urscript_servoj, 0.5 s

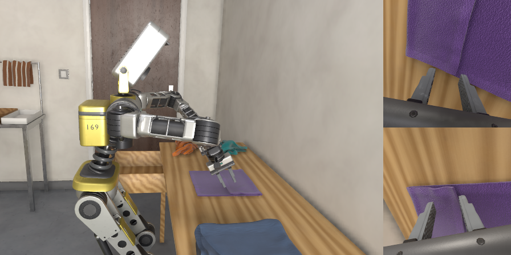R joints 91 25 -113 103 -125 66 1, 498 -77 832, 47 -1 -88, -88 1 -47, 40. L joints 89 43 -110 108 54 -62 -12, 501 167 833, 46 0 -89, -89 1 -46, 40. Torso joints 375. Base. Camera 141 -1213 1363, 15 96 -24, 99 -14 5
servoj([1.5836, 0.4418, -1.9638, 1.7948, -2.1775, 1.1475, 0.0162]) # right
rq_move(162) # right
servoj([1.5465, 0.7420, -1.9181, 1.8876, 0.9376, -1.0848, -0.2086]) # left
rq_move(162) # left
set_torso([0.375])
set_base([0.000, 0.000, 0.0000])

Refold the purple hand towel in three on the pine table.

servoj([1.6537, 0.4942, -1.9152, 1.9900, -1.9048, 1.2569, 0.0170]) # right
servoj([1.6401, 0.8361, -1.9140, 2.1026, 1.1933, -1.2277, -0.2282]) # left
rq_move(163) # left
set_torso([0.377])
